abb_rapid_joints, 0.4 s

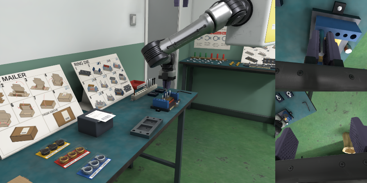R joints 123 24 -108 69 119 -98 42, 598 -170 1393, 0 0 -100, 0 -100 0, 94. L joints 47 47 -81 113 54 -81 -7, 396 206 890, 0 0 -100, -96 -28 0, 11. Torso joints 462. Base. Camera -418 1217 1271, 69 -65 -31, -68 -73 0
T_ROB_R: MoveAbsJ [123.3,24.5,-107.9,68.9,119.0,-98.1,41.7], vmax, fine, tool0;
T_ROB_R: g_MoveTo 94.0;
T_ROB_L: MoveAbsJ [46.9,47.0,-80.7,113.1,54.4,-81.0,-6.8], vmax, fine, tool0;
T_ROB_L: g_MoveTo 11.1;
Set_torso [461.8];
Set_base [0.0,0.0,0.0];

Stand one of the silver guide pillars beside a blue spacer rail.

T_ROB_L: MoveAbsJ [46.1,46.6,-81.0,111.8,53.6,-79.9,-7.3], vmax, fine, tool0;
T_ROB_L: g_MoveTo 21.1;
Set_base [0.0,0.1,0.0];
